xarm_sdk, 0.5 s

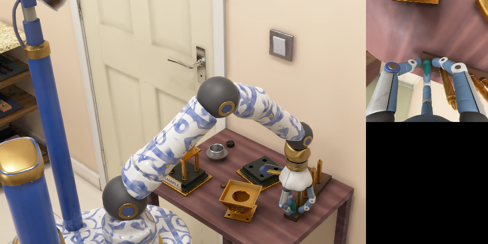R 548 5 39, -1 1 -100, 94 34 0, 27, tips 0 -22 146, 18 10 147, -19 11 147. Camera -175 -1080 1171, 29 79 -54, 92 -38 -5
arm.set_servo_cartesian([548.0, 4.7, 38.9, -179.7, -0.4, 109.8])
arm.set_gripper_position(163)
arm.move_thumb(0.0, -22.1, 146.3)
arm.move_index(17.9, 10.5, 146.9)
arm.move_middle(-19.1, 11.0, 146.6)

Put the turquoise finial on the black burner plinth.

arm.set_servo_cartesian([547.7, 4.7, 33.2, -179.9, -0.4, 109.8])
arm.set_gripper_position(62)
arm.move_thumb(0.0, -14.4, 146.3)
arm.move_index(9.1, 5.1, 146.1)
arm.move_middle(-11.7, 6.2, 146.6)
